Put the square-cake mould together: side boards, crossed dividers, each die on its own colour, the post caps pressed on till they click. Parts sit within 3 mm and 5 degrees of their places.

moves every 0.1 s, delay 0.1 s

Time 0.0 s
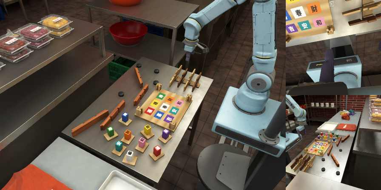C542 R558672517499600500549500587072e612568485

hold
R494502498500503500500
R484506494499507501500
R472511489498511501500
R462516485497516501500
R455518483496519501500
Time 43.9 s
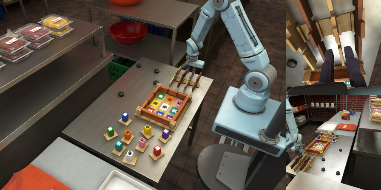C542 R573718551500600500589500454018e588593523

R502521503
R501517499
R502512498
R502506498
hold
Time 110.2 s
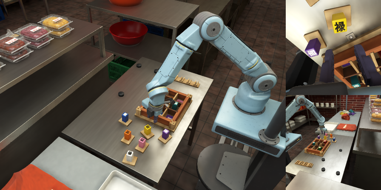C542 R512714442500600500436500577034e559601464

R500500500
hold
R499501499
R492506496500501500500
R486513493500503500500
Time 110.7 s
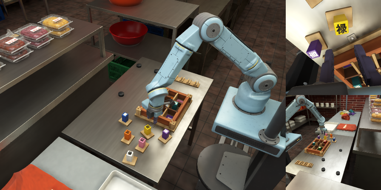C542 R510715441500600500436500577034e558602464

R487521493
R492525496500501500500
R495522499
R497516501
R499508501
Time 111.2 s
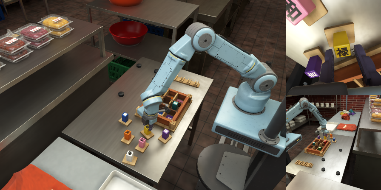C542 R506726439500600500438500579034e551612461

hold
hold
R500500500500500500481
hold
hold
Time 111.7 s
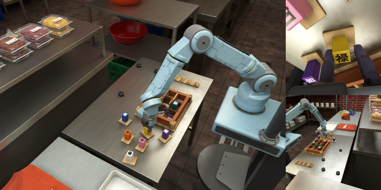C542 R506727439500600500438500579026e551612461

hold
hold
hold
hold
hold
R500488500
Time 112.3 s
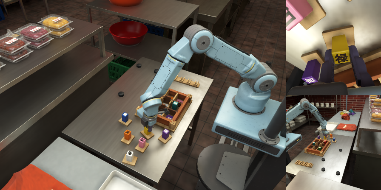C542 R506727439500600500438500579025e551612461

R501476502500501500500
R502466512500507500500
R504463524500515500500
R506469535500522500500
R508478542500526500500
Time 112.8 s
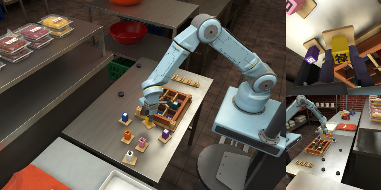C542 R507711448499600500455500589025e560600467

R509486546500528500500
R509490546500528500500
R509493546500528500500
R508496545500527500500
R508498546500528500500
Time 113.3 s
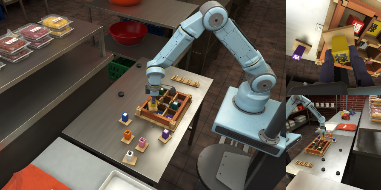C542 R512706474499600500507500600025e566593477

R508500544500527500500
R507501538501523500500
R506503532501520500500
R505505523500514500500
R503505515500509500500
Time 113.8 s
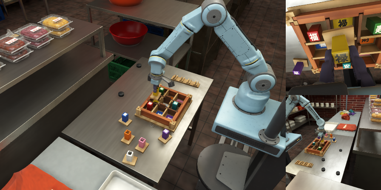C542 R515707493499600500546500589025e567593484

R501503507500505500500
hold
hold
hold
R500508500
R500517500499499500500
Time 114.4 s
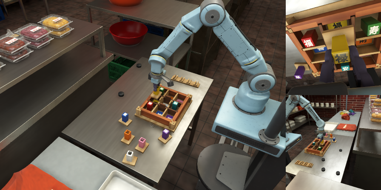C542 R515708495499600500550500587025e566595484

R500522499
R500522499
R500521500
R500520500
R500516500
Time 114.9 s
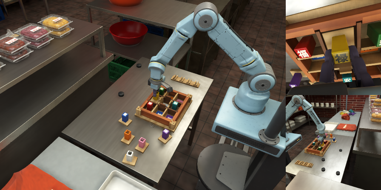C542 R515720495499600499549501587025e560602486

R500511500
R500505500
hold
hold
R500501500500500499510
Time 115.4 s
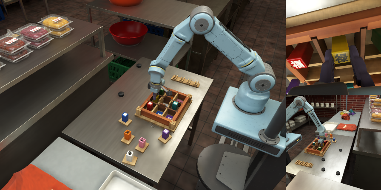C542 R515724495499600500549501587025e558604486

R500500500500500500509
R500500500
hold
hold
hold
R500498500
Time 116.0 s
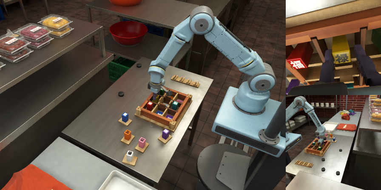C542 R515724495499600500549501587034e558604486

R499495499
R499486499
R498476498
R490470491500501499500e511485494
R480470481
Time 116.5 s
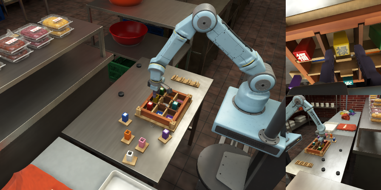C542 R514716494499600500549501587034e562598485

R470480471500501500500
R464492465500502500500
R460500462
R460503461500501500500
R461505461500502500500
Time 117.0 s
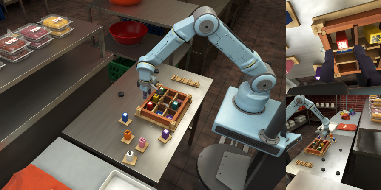C542 R497709476500600500552500586034e556604472

R462507463
R466508468
R472508474500501501500
R481509481
R488508488
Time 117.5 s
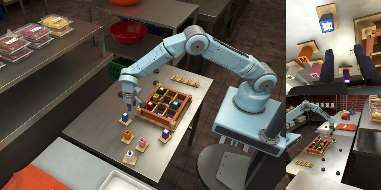C542 R478713457500600500554500584034e547619462

R494505494
hold
hold
hold
R493506506500502500500
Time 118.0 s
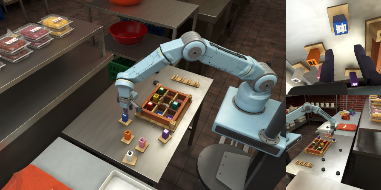C542 R477715456500600499554501584034e546621461

R487513511500503500500
R488521510
R493524506500501500500
R498522503
R501516503
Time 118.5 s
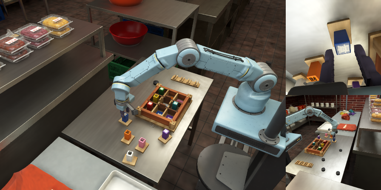C542 R472725460500600500556500583034e542631463

R501507501
hold
R500500500
R501500500500500500481
hold
R500500500
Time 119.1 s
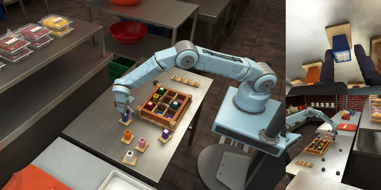C542 R473727460500600500556500583031e542632463

hold
hold
hold
hold
hold
R500489500500501500500
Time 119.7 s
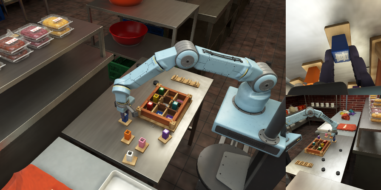C542 R473727460500600500556500583025e542632463

R503477501500503500500
R512467504501511500500
R521465507501520500500
R527471509500525500500
R530480510500528500500
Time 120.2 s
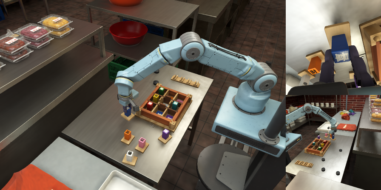C542 R481712463499600500576501565025e549616462

R530487510500528499500
R531489510500528499500
R530492510500529500500
R530494510500528500500
R530496509501528500500
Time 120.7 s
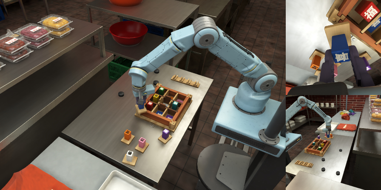C542 R496707468499600500598501521025e559602460

R530497510501528500500
R530499509500528500500
R529500510500527500500
R526501508500524500500
R522503507500520500500
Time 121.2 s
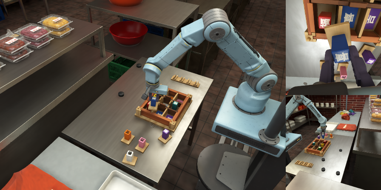C542 R512706473499600500595501469025e566595457

R515504505500515500500
R510505503500510500500
R505503502
R502501501
hold
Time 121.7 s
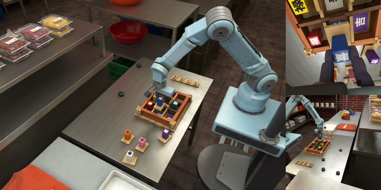C542 R518708476499600500587501451025e566594456

hold
R500508499
R500516499
R500522499
R500522499
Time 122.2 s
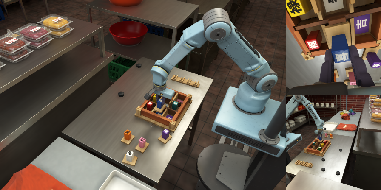C542 R518714475499600500587501451025e563597456

R500521500
R500519501
R500516500
R500511500
R500505500
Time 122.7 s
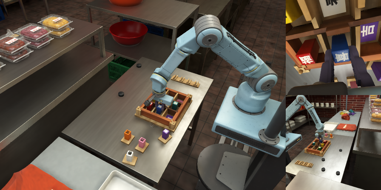C542 R518723475499600500587501451025e558603458

hold
hold
R500500500500500499510
R500500500500500500509
R500500500500500500500
hold
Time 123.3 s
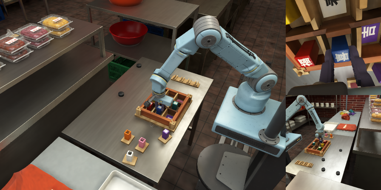C542 R518724475499600500587501451025e558603458

hold
hold
hold
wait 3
R500499500
R499496500
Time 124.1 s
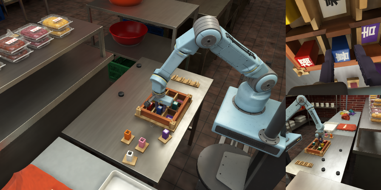C542 R518724475500600500587500451034e558603458

R499487500
R498478499
R494474489
R488477476
R482484464
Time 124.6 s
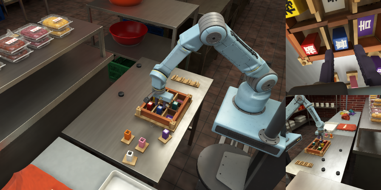C542 R516714472500600500587500451034e563598453

R478493457
R476498454
R476500454
R477501455500501500500
R477502455
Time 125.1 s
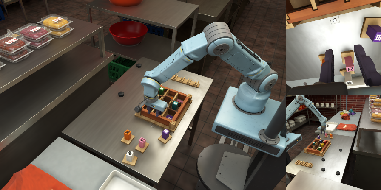C542 R504711448500600500587500451034e563605437

R477503455
R477504456
R480505462
R484505469
R489505478
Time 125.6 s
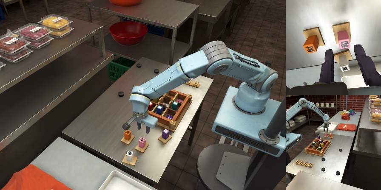C542 R493713425500600500587500450034e560617425

R493505486
R496504493
hold
hold
hold
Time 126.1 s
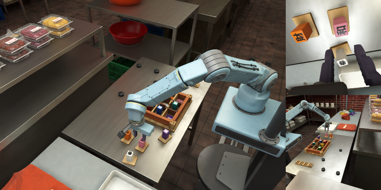C542 R491714419500600500587500450034e559620424

R505507506
R510515511500501500500
R509521509
R505524505500501500500
R503521502
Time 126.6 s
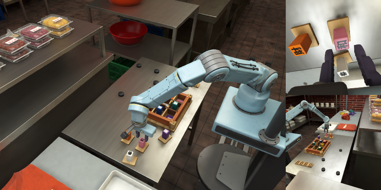C542 R494723423500600500586500449034e558622424

R503515500
R502508499
hold
hold
R500499500500500500481
hold
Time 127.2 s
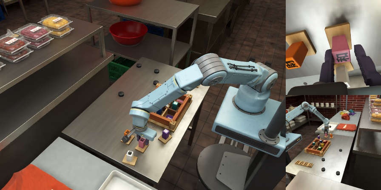C542 R494727423500600500586500449034e557624424

hold
hold
hold
hold
hold
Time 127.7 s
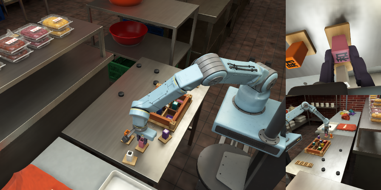C542 R494727423500600500586500449025e557624424

hold
R500490501
R502479503
R509470512
R517469523
R524473533e515463522
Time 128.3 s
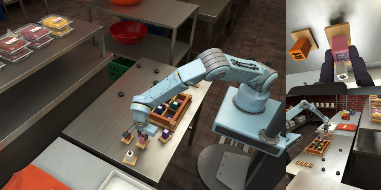C542 R497717426500600500586500449025e562613427

R528479537e514465524
R529483539
R530486540500499500500
R530489541
R531491541
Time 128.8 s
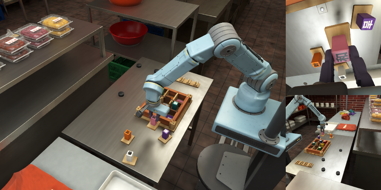C542 R513707450499600500586500450025e569596441

R530493540
R530494541
R530495541
R531496542
R531498541
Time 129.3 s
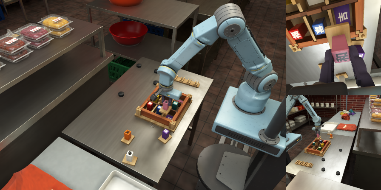C542 R530704473499600500587501450025e575587455

R531499541
R530501541
R529502539500499500500
R525505534
R520506527
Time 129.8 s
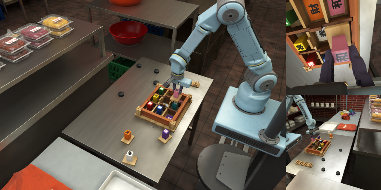C542 R544704493499600500587501451025e578583472

R514508519
R509508511
R504505505
hold
hold
